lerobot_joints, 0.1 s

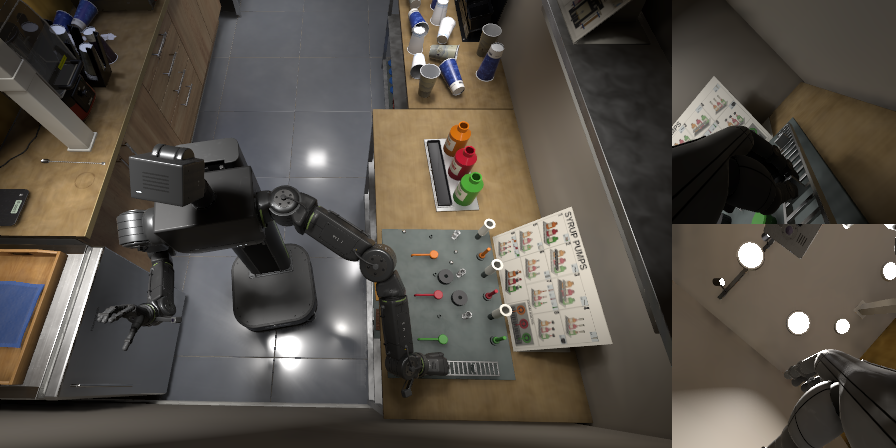R joints -20 14 -2 138 28 50 -29, 352 -244 372, 80 -18 57, -57 3 82, 81, tips 13 -10 103, 18 89 104, 3 90 105, -11 90 102, -24 88 86. L joints 88 53 -122 59 52 -68 105, 565 594 76, -2 25 -97, -20 -95 -24, 0, tips 13 -37 103, 20 -47 105, 6 -47 105, -8 -33 49, -18 -34 44. Torso joints 771. Base. Camera 560 288 1275, -41 6 -91, 17 99 -1
{"right_j1.pos": -20.3, "right_j2.pos": 13.7, "right_j3.pos": -1.9, "right_j4.pos": 137.8, "right_j5.pos": 27.9, "right_j6.pos": 49.7, "right_j7.pos": -29.2, "right_grip.pos": 100, "right_thumb_x.pos": 12.5, "right_thumb_y.pos": -10.4, "right_thumb_z.pos": 103.3, "right_index_x.pos": 17.7, "right_index_y.pos": 89.1, "right_index_z.pos": 104.2, "right_middle_x.pos": 3.3, "right_middle_y.pos": 89.7, "right_middle_z.pos": 105.3, "right_ring_x.pos": -10.5, "right_ring_y.pos": 90.0, "right_ring_z.pos": 102.2, "right_little_x.pos": -23.7, "right_little_y.pos": 87.9, "right_little_z.pos": 85.7, "left_j1.pos": 88.1, "left_j2.pos": 52.6, "left_j3.pos": -122.0, "left_j4.pos": 58.6, "left_j5.pos": 51.5, "left_j6.pos": -68.0, "left_j7.pos": 105.1, "left_grip.pos": 0, "left_thumb_x.pos": 12.6, "left_thumb_y.pos": -36.5, "left_thumb_z.pos": 103.5, "left_index_x.pos": 19.8, "left_index_y.pos": -46.6, "left_index_z.pos": 105.3, "left_middle_x.pos": 5.7, "left_middle_y.pos": -46.6, "left_middle_z.pos": 105.5, "left_ring_x.pos": -8.0, "left_ring_y.pos": -33.4, "left_ring_z.pos": 49.2, "left_little_x.pos": -18.0, "left_little_y.pos": -33.8, "left_little_z.pos": 44.1, "t1.pos": 771.1, "forward.pos": 0.0, "left.pos": 0.0, "turn_left.pos": 0.0}

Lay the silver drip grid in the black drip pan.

{"right_j1.pos": -20.3, "right_j2.pos": 13.7, "right_j3.pos": -1.9, "right_j4.pos": 137.8, "right_j5.pos": 28.0, "right_j6.pos": 49.6, "right_j7.pos": -29.2, "right_grip.pos": 100, "right_thumb_x.pos": 12.5, "right_thumb_y.pos": -10.3, "right_thumb_z.pos": 103.3, "right_index_x.pos": 17.8, "right_index_y.pos": 89.0, "right_index_z.pos": 104.3, "right_middle_x.pos": 3.3, "right_middle_y.pos": 89.6, "right_middle_z.pos": 105.3, "right_ring_x.pos": -10.6, "right_ring_y.pos": 89.9, "right_ring_z.pos": 102.2, "right_little_x.pos": -23.7, "right_little_y.pos": 87.8, "right_little_z.pos": 85.8, "left_j1.pos": 88.5, "left_j2.pos": 52.8, "left_j3.pos": -121.9, "left_j4.pos": 58.9, "left_j5.pos": 51.4, "left_j6.pos": -68.5, "left_j7.pos": 104.8, "left_grip.pos": 0, "left_thumb_x.pos": 19.0, "left_thumb_y.pos": -72.7, "left_thumb_z.pos": 77.9, "left_index_x.pos": 14.8, "left_index_y.pos": -24.6, "left_index_z.pos": 93.3, "left_middle_x.pos": 3.7, "left_middle_y.pos": -25.6, "left_middle_z.pos": 91.5, "left_ring_x.pos": -8.1, "left_ring_y.pos": -33.9, "left_ring_z.pos": 48.2, "left_little_x.pos": -17.9, "left_little_y.pos": -34.8, "left_little_z.pos": 43.3, "t1.pos": 771.1, "forward.pos": 0.0, "left.pos": 0.0, "turn_left.pos": 0.0}
